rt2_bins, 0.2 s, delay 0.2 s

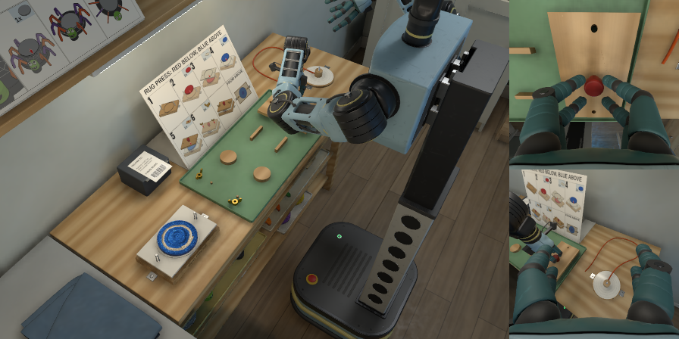R 417 -352 298, 69 46 -56, 52 -85 -5, 112, tips 19 -66 131, 19 66 131, -19 66 131, -19 -66 131. L 423 -117 79, 0 0 -100, 0 -100 0, 22, tips 19 19 131, 19 -20 131, -19 -19 131, -19 20 131. Base. Camera -142 972 1141, 36 -54 -76, -83 -55 0

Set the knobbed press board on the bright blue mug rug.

0 128 128 128 128 128 128 0 128 128 128 128 128 128 128 128 128 128 128 128 128 128 126 128 128 128 204 128 128 128 128 128 128 128 128 128 128 128 128 128 128 128
